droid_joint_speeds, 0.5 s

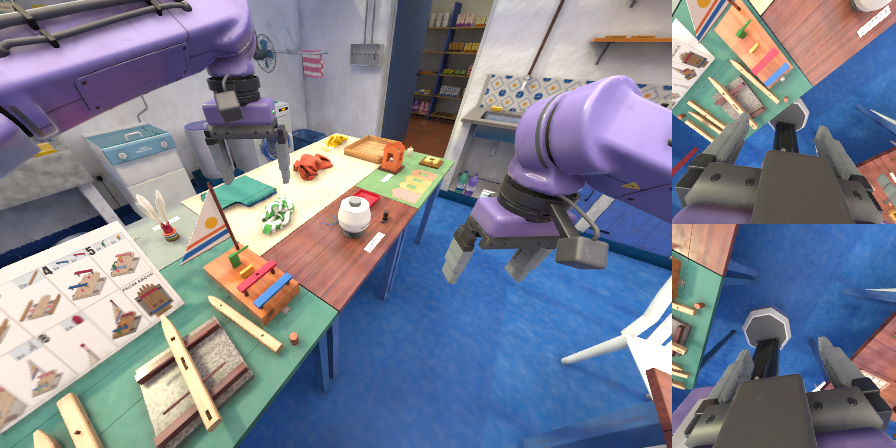R joints 152 63 66 119 -1 -134 106, 352 -242 376, 0 0 -100, 0 -100 0, 94. L joints 148 13 49 62 13 -128 79, 520 126 461, 0 0 -100, 0 -100 0, 94. Torso joints 728. Base. Head -2 39. Camera 140 -3 654, 77 -3 -64, -4 -100 0

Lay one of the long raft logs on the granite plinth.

[-0.03, -0.03, 0.00, -0.03, -0.02, 0.02, -0.02, 0.00, -0.04, -0.01, 0.00, -0.05, 0.00, -0.01, -0.01, 0.00, 0.000, 0.042, 0.000, 0.038, 0.00, 0.00]
